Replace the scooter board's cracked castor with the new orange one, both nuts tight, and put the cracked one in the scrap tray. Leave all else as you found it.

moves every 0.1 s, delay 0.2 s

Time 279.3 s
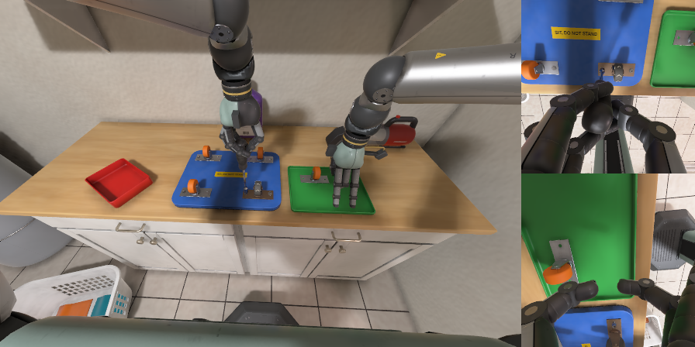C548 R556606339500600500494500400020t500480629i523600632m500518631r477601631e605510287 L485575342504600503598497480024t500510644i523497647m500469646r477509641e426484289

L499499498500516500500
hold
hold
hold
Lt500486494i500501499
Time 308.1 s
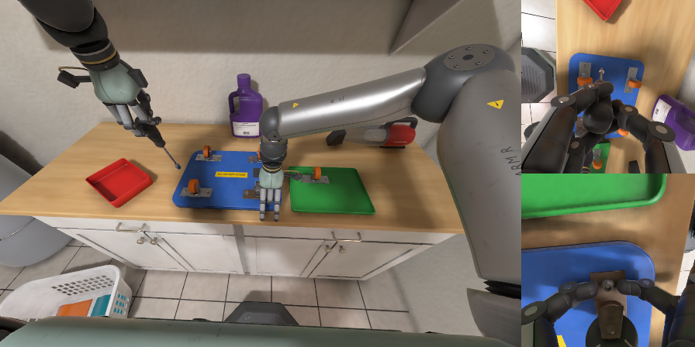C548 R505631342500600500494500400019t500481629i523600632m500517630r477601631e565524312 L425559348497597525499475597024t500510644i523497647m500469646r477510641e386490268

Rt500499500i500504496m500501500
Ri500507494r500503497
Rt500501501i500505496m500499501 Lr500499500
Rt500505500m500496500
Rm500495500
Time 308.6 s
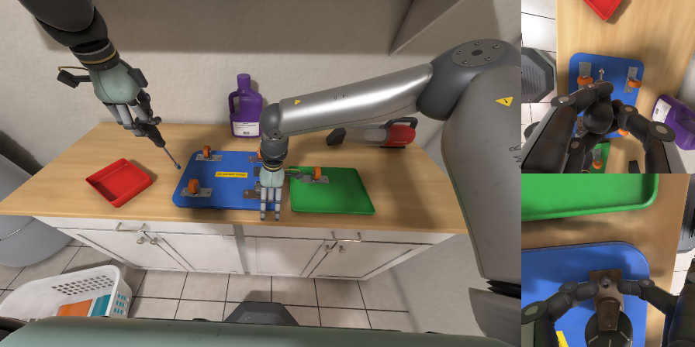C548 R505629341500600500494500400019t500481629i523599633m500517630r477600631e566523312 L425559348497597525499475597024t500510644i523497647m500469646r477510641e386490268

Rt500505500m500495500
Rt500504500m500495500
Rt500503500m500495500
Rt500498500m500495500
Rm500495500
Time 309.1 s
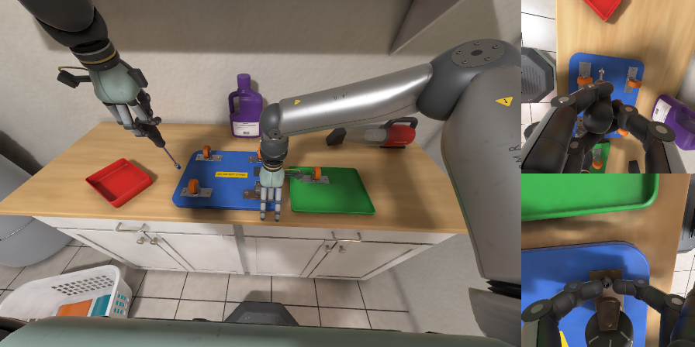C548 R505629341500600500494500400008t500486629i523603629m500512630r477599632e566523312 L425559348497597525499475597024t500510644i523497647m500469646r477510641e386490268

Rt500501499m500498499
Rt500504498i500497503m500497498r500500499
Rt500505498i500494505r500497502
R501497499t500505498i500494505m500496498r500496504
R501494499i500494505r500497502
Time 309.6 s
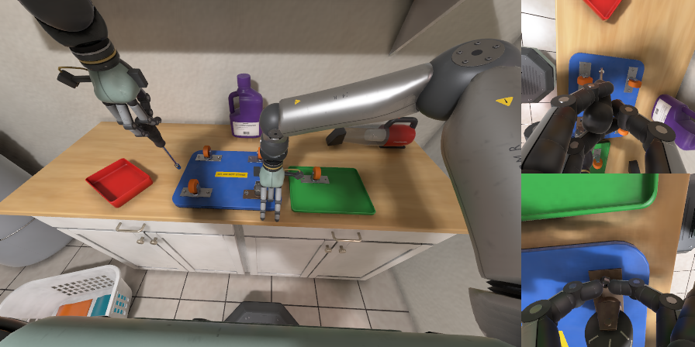C548 R505629341500600500494500400005t500485629i523602629m500508630r477599633e566523312 L425559348497597525499475597024t500510644i523497647m500469646r477510641e386490268

R501489499i500494505r500498501
R501486499i500494505m500495497r500497502
R501490499i500496503r500494504
hold
hold
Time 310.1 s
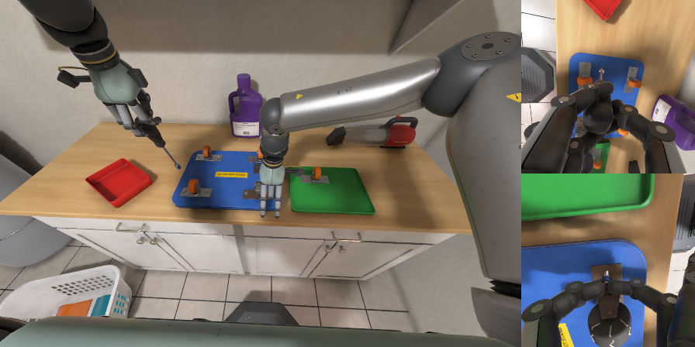C548 R505625342500600500494500400004t500487629i523593637m500508631r477592638e567521311 L425559348497597525499475597024t500510644i523497647m500469646r477510641e386490268

R501492499e499494497
R500483499e499489495
R495473499e496486494
R488470499e489486495
R474477500e475491498
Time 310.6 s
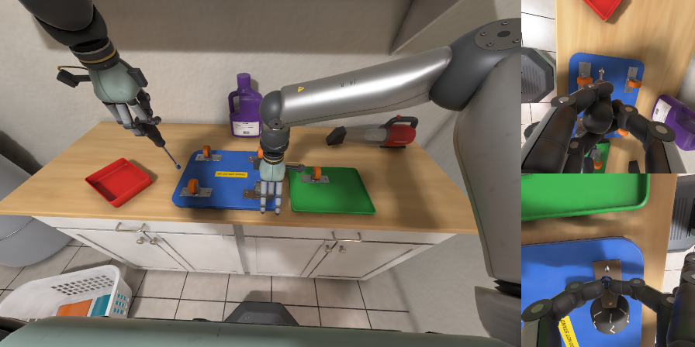C548 R505620342500600500494500400004t500487629i523591638m500508631r477587641e567517309 L425559348497597525499475597024t500510644i523497647m500469646r477510641e386489268

R461488501e462498502
R452496502e453504503 Lr500501499
R449499502e450507501 Lr500500501
R451500502e450509497 Lr500501500
R455501501
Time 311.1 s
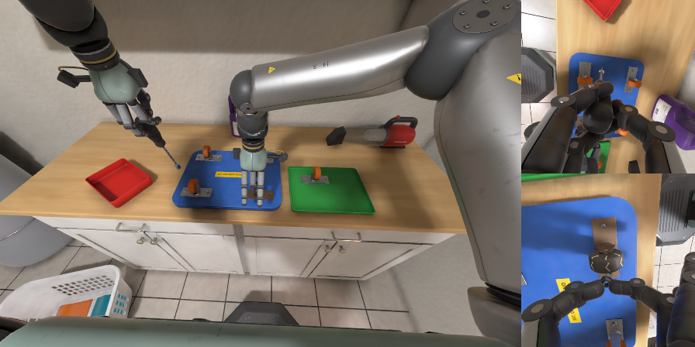C548 R488611343500600500494500400004t500487629i523591638m500508631r477587641e552514309 L425559348497597525499475597024t500510644i523497647m500469646r477510641e386490268

R464507500500499501500
R477513500
R489520500
R498523500
R501524499
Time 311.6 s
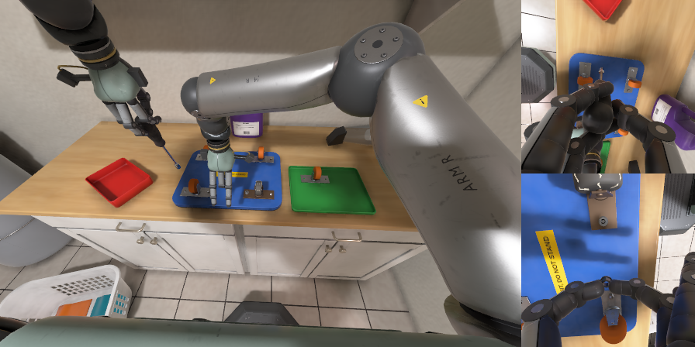C548 R467614344500600499494499400004t500487629i523591638m500508631r477587641e530520307 L425558348497597525499475597024t500510644i523497647m500469646r477510641e387489268

R502522499501500500500
R501517499
R501512499
R501509498
R501508498t500502499m500496497r500499500
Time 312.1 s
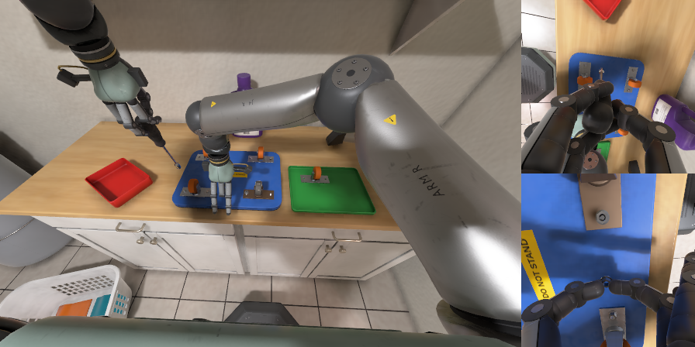C548 R466626344500600500494500400004t500487629i523591638m500508631r477587641e528527309 L425558348497597525499475597024t500510644i523497647m500469646r477510641e386489268

R502505498t500501500m500499499
Rt500499500m500501500r500501500
hold
Rt500498500m500502500
Rt500498500
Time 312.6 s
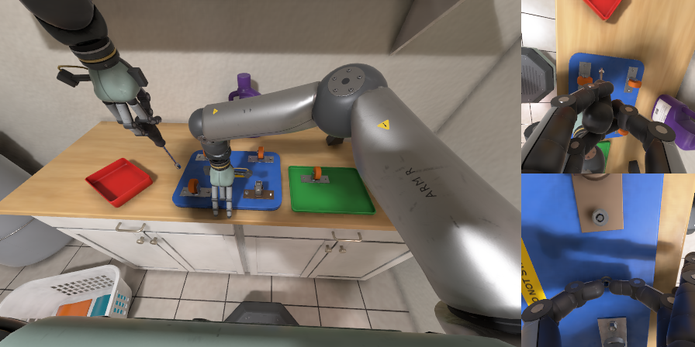C548 R466630344500600500495500400004t500487629i523591638m500508630r477587641e528529310 L425558348497597525499475597024t500510644i523497647m500469646r477510641e386489268

Rt500497500i500503498m500505500r500504497
Rt500494500i500506495m500508500r500508494 Lr500502499
Rt500495500
Rt500497500r500508494
Ri500505496r500512490
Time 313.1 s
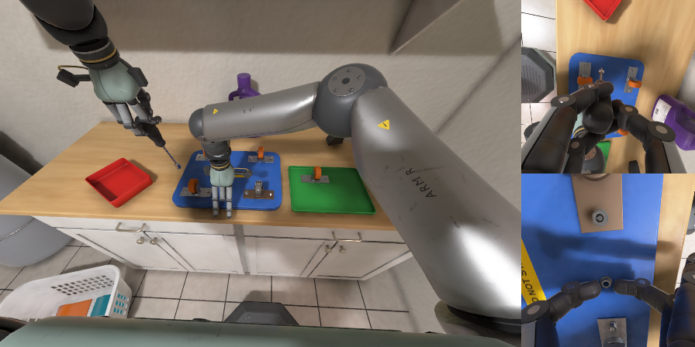C548 R466630344500600500495500400015t500482629i523594637m500515630r477590639e528529310 L425558348497597525499475597024t500510644i523497647m500469646r477511641e386489268

Ri500504497
R501498499i500505496r500508493
R501492499r500506494
R502485499i500504497r500504496
R509480498r500503498
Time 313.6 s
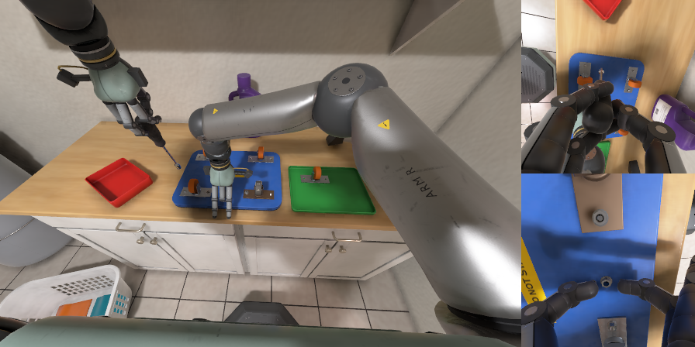C548 R466630344500600500494500400020t500480629i523597634m500518631r477599633e528529310 L425558348497597525499475597024t500510644i523497647m500469646r477511641e386489268

R517479498i500504496
R525485498i500504496r500504496
R529495498i500503497r500502498
R522500499
R512502499
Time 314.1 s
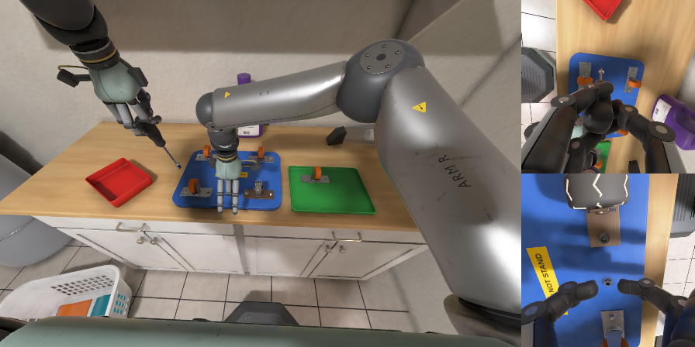C548 R474621344500600500494500400020t500480629i523601630m500518631r477602630e536523310 L425558348497597525499475597024t500510644i523497647m500469646r477511641e386489268

R504502498
hold
hold
hold
R506502498500501500500
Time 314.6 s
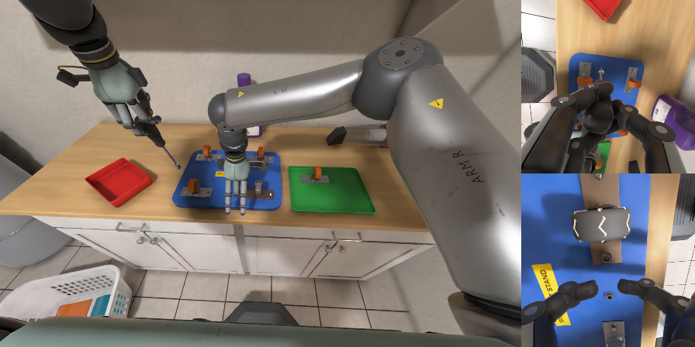C548 R478622343500600500494500400020t500480629i523602629m500518631r477602629e542522311 L425559348497597525499475597024t500510644i523497647m500469646r477511641e386489268

R511506498e507501502
R513510497500502500500e509501502
R512511497e509505503
R508510498500501500500
R504506499
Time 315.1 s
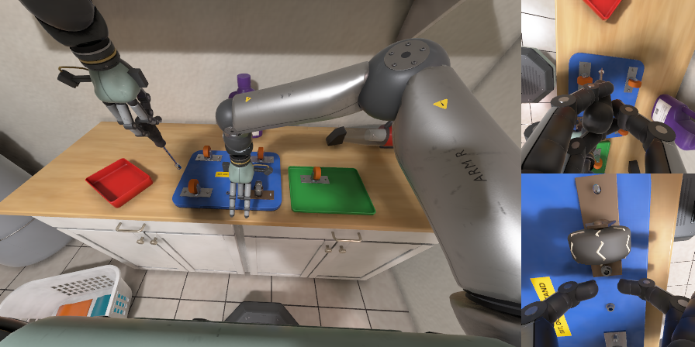C548 R482626343500600500492500400020t500480629i523602629m500518631r477602629e544523312 L425559348497597525499475597024t500510644i523497647m500469646r477511641e386489268

R501503498
hold
hold
R501499499t500502500m500498500
Rt500505500m500495500
Rt500505500
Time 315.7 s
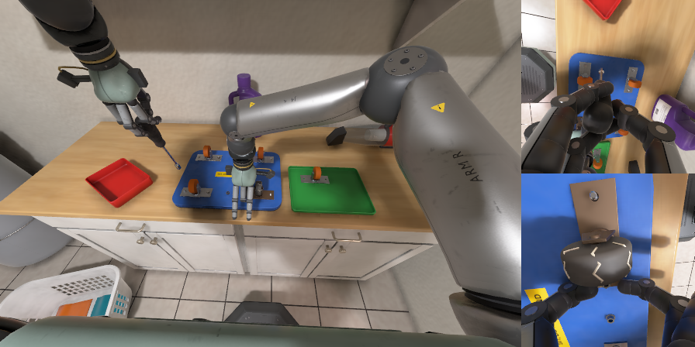C548 R483629342500600500492500400020t500480629i523602629m500518631r477602629e546525312 L425559348497597525499475597024t500510644i523497647m500469646r477511641e386489268

Rt500504500m500495500
R501499499t500504500m500495500
Rm500495500
Rt500504500m500495500
Rt500499500m500495500
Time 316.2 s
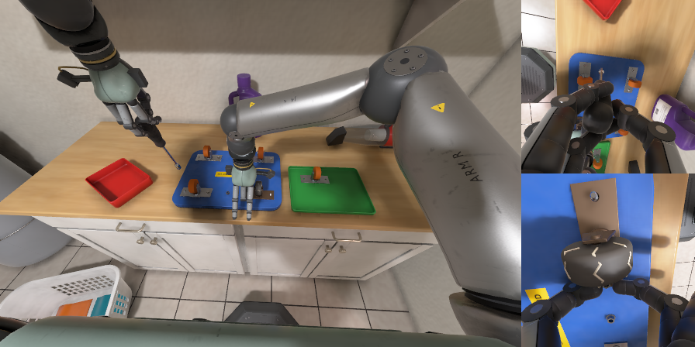C548 R483629343500600500492500400009t500485629i523602629m500512631r477602629e546525312 L425559348497597525499475597024t500510644i523497647m500469646r477511641e386489268

Rt500500499i500500501m500498499
Rt500503497i500496504m500495496r500495504
Ri500494505r500494505
R501497499t500504498i500492506r500494505
R501493499i500493505m500495498r500494505
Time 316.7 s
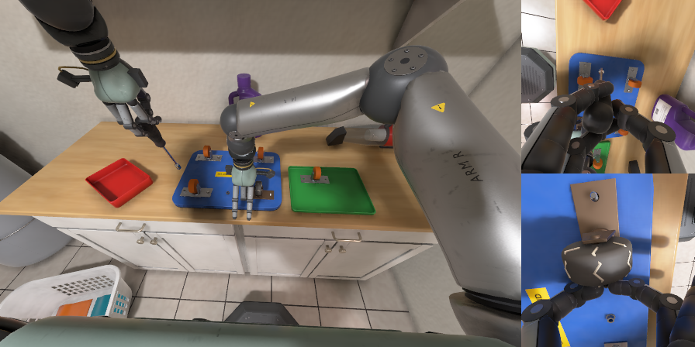C548 R483628343500600500492500400004t500486629i523601631m500508630r477600631e546525312 L425559348497597525499475597024t500510644i523497647m500469646r477511641e386489268

R501488499i500493505r500494505
R501487498i500493504r500493505
R501491498i500493504
Ri500493504
Ri500495503r500497502
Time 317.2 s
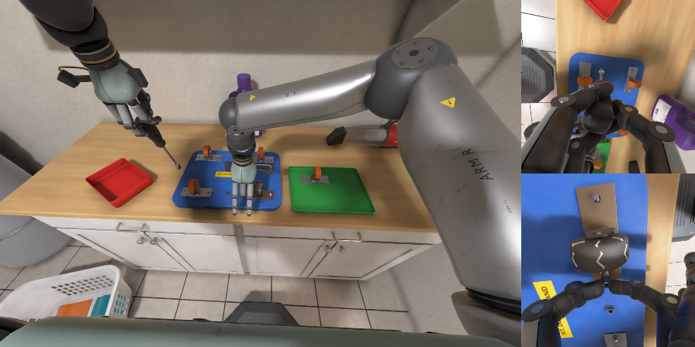C548 R483624343500600500492500400004t500487629i523589639m500508631r477591639e546522312 L425559348497597525499475597024t500510644i523497647m500469646r477511641e386489268

hold
R501499499
R498497499
R493496499
R484497500500499500500
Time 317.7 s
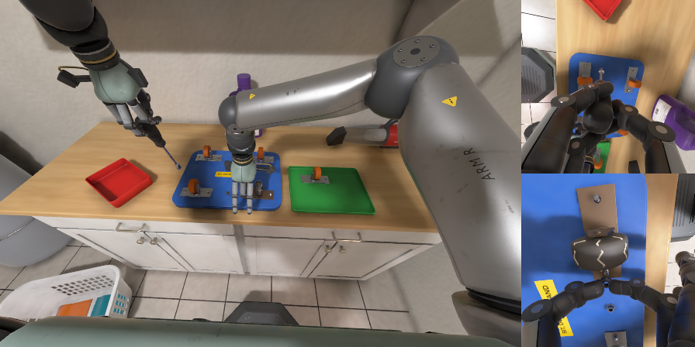C548 R483624343500600500492500400004t500487629i523583642m500508631r477587641e546522312 L425559348497597525499475597024t500510644i523497647m500469646r477511641e386489268

R477500501500498500500
R479506501500498500500
R486511500
R494511499
R500509499
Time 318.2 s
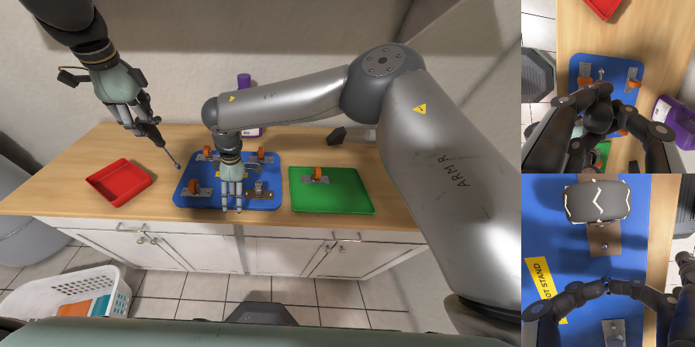C548 R474625344501600500494500400004t500487629i523583642m500508631r477587641e538524311 L425559348497597525499475597024t500510644i523497647m500469646r477511641e386489268

R502508499
R502508498t500503499i500499501m500496498
R501505498t500501499i500499500m500499499
Rt500499500i500500499m500501500
Ri500501500
